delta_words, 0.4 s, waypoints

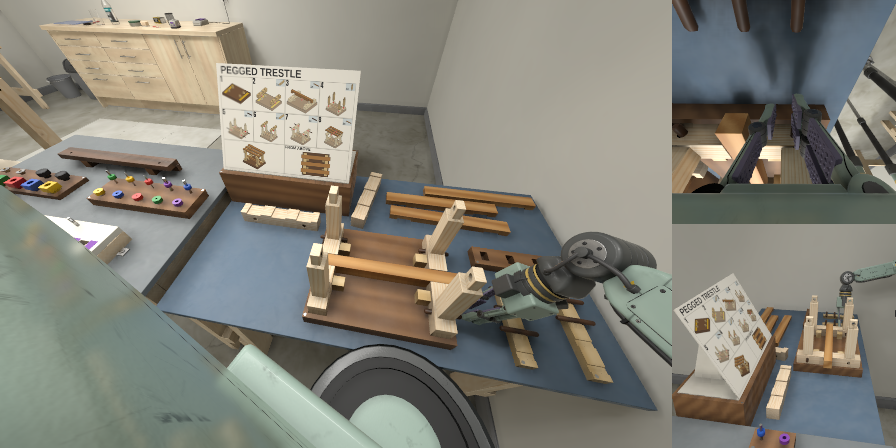R 311 508 187, -30 95 5, -18 0 -98, 20. Base. Head 31 49. Camera 574, 0 75 66, 100 0 0

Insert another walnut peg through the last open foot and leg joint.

R left 4 up 2 tipaway 0 B500500500
